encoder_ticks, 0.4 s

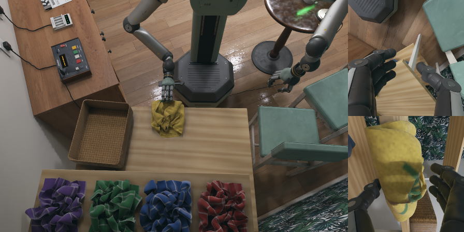R joints 8 50 -70 107 64 -15 36, 543 -261 750, 100 1 -7, 7 -1 100, 85, tips 0 -52 145, 23 51 147, 0 51 147, -23 51 147. L joints 121 55 -125 100 -70 28 4, 516 306 901, -5 -25 -97, 64 73 -23, 36, tips 0 28 145, 23 -26 146, 0 -26 147, -23 -26 146. Torso joints 634. Base. Camera 1139 -176 2008, -38 -3 -93, -3 100 -3
2141,2616,1250,3264,2771,1874,2455,85,0,-52,145,23,51,147,0,51,147,-23,51,147,3427,2675,629,3191,1250,2368,2099,36,0,28,145,23,-26,146,0,-26,147,-23,-26,146,634,0,0,2048

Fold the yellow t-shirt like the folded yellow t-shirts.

2143,2599,1252,3228,2762,1884,2472,85,0,-52,145,23,50,147,0,50,147,-23,50,146,3427,2675,629,3191,1250,2368,2099,36,0,29,145,23,-26,146,0,-26,146,-23,-25,147,634,0,0,2048
